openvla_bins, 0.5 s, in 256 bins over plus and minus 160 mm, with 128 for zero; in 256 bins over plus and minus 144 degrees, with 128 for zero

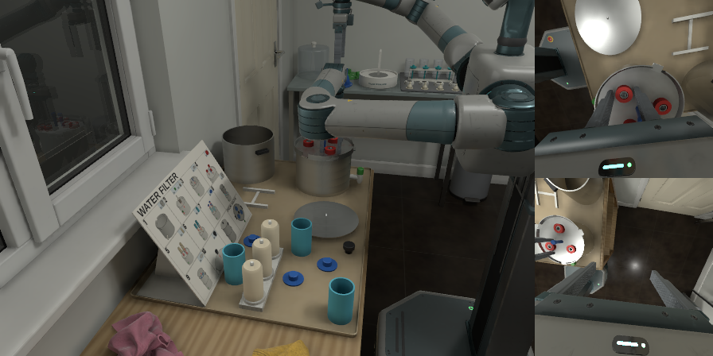R 279 -466 1636, 3 88 48, 25 -47 85, 128. L 218 -101 1458, 3 88 48, -96 -11 25, 48. Base. Camera 790, -3 -88 -48

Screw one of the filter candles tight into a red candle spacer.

128 128 128 128 128 128 255 110 119 89 128 125 126 95 128 128 128
